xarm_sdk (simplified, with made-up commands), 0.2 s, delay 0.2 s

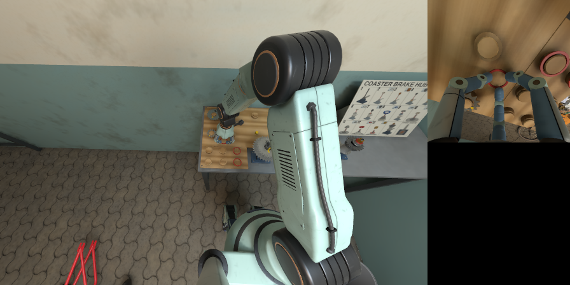R 422 171 803, 0 0 -100, -100 6 0, 27, tips 0 -21 146, 19 11 146, -18 11 146. Base. Camera 36 212 1508, 46 2 -89, 4 -100 0
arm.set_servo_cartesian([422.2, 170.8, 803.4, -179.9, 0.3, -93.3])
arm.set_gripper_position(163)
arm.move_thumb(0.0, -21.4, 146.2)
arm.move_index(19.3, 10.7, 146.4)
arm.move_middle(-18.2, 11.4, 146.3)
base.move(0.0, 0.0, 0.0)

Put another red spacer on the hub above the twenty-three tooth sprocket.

arm.set_servo_cartesian([422.1, 170.9, 807.4, -179.9, 0.3, -93.3])
arm.set_gripper_position(74)
arm.move_thumb(0.0, -16.3, 144.4)
arm.move_index(12.2, 6.8, 143.6)
arm.move_middle(-11.7, 7.3, 143.5)
base.move(0.0, 0.1, 0.0)
